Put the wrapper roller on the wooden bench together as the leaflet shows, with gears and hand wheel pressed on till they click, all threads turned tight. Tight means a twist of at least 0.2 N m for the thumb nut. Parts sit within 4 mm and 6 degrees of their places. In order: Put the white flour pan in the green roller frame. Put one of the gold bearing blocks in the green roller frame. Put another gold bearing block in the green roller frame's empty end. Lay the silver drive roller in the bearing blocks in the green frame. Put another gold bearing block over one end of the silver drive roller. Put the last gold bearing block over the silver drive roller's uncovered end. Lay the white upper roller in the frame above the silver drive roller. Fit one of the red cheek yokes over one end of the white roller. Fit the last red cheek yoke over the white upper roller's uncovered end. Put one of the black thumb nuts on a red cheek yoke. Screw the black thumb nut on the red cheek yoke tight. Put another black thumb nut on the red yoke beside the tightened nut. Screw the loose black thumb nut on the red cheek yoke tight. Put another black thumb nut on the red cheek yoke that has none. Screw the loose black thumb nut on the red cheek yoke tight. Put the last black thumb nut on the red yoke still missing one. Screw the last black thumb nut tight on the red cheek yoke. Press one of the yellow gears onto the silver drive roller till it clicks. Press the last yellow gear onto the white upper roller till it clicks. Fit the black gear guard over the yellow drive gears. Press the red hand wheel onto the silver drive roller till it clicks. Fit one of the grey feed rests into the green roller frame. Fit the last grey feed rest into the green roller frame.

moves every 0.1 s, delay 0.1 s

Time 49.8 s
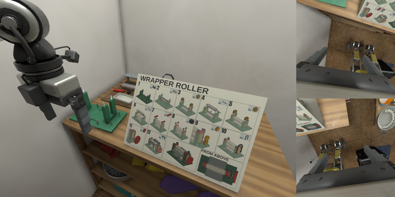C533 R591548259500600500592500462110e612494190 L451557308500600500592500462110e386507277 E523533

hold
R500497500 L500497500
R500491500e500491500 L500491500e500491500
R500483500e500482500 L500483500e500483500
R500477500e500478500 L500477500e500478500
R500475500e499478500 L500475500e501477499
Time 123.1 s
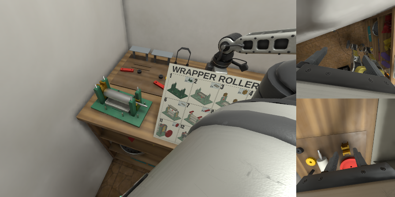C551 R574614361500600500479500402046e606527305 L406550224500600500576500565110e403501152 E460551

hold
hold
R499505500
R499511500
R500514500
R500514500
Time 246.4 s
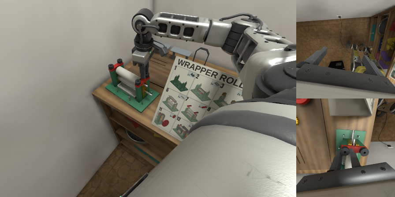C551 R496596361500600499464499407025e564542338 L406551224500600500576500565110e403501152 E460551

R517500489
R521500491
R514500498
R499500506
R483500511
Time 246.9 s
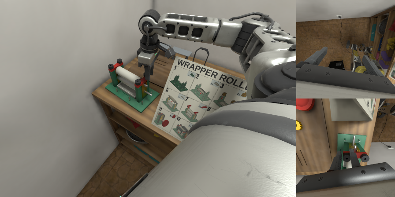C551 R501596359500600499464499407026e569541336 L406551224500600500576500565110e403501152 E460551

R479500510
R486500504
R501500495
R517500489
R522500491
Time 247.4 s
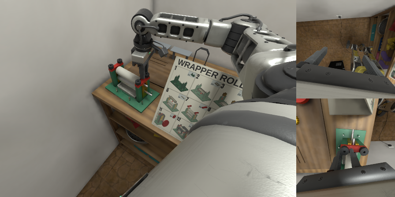C551 R498596360499600500464500407026e567542337 L406551224500600500576500564110e403501151 E460551

R514500497
R499500506
R483501512e482500507
R479500510
R487500503
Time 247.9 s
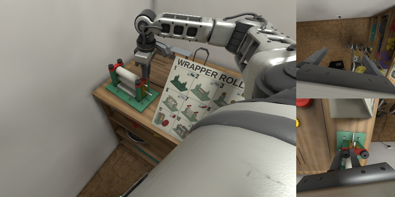C551 R496596361500600499464499407025e565541338 L406551224500600500576500565110e403501152 E460551

R501500496
R516500490
R521500491
R514500498
R501500505
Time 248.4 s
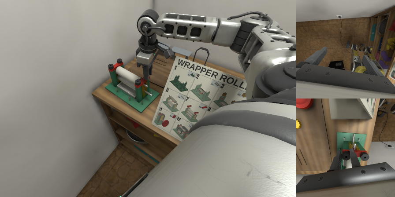C551 R501596359499600500464499407025e570540336 L406551224500600500576500565110e403501152 E460551

R485500511
R480500510
R486500503
R494500499
R498500497
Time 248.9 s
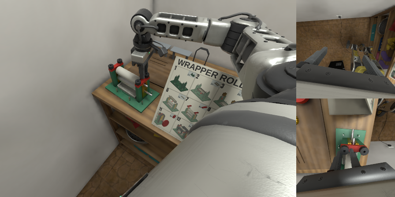C551 R495596361500600499464499407025e564542338 L406551224500600500576500565110e403501152 E460551

hold
hold
R511500493
R522500489
R520500494
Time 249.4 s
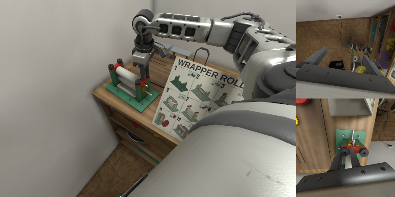C551 R500596359499600500464500407026e569541336 L406551224500600500576500564110e403501151 E460551

R508500501
R491500509
R480500512
R482500507
R493500499
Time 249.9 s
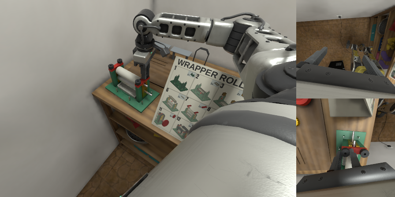C551 R496596361500600499464499407025e564542338 L406551224500600500576500565110e403501152 E460551

R509500492
R521500489
R518500494
R508500501
R491500509
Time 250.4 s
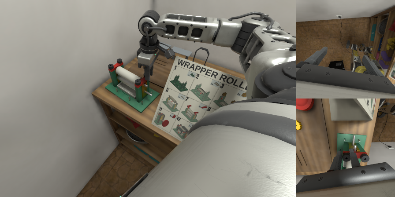C551 R501596359499600499464499407025e570541336 L406551224500600500576500565110e403501152 E460551

R479500512
R482500507
R493500499
R509500492
R521500489
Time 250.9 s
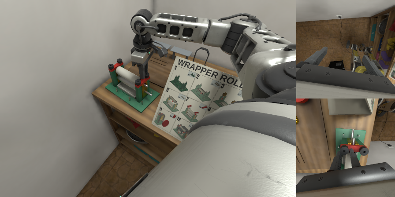C551 R497596360499600500464500407025e566542337 L406551224500600500576500565110e403501152 E460551

R519500494
R508500501
R490500509
R479500512
R482500508
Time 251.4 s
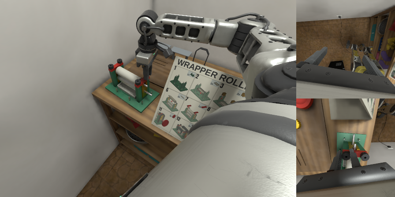C551 R497596361500600499464498407026e565542338 L406551224500600500576500565110e403501152 E460551

R493500499
R509500492
R521500489
R518500494
R508500502
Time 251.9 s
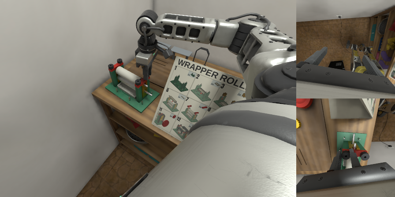C551 R501596359499600500464499407025e570541336 L406551224500600500576500564110e403501152 E460551

R491500509
R480501512
R489501507
R503500499
R508500497
